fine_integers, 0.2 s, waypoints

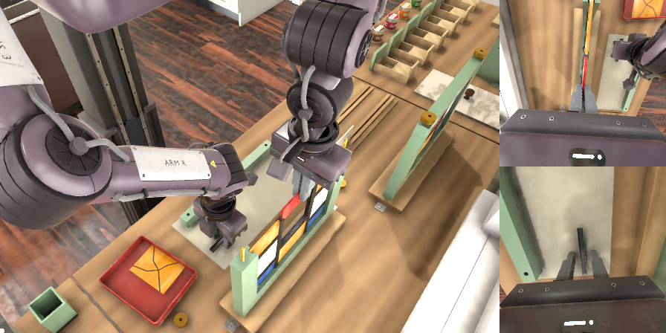R 307 -57 16, 0 0 -100, 100 0 0, 28. L 446 9 256, 0 0 -100, -100 0 0, 3. Base. Camera 615 -325 766, -41 48 -77, 76 65 0
30693,-5678,1629,22169,22249,-17,2759,44611,907,25613,-22191,22173,-19,268,0,0,0

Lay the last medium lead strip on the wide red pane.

30796,-5668,1715,22172,22260,47,0,44616,894,25650,-22345,22074,-59,0,-4,0,1
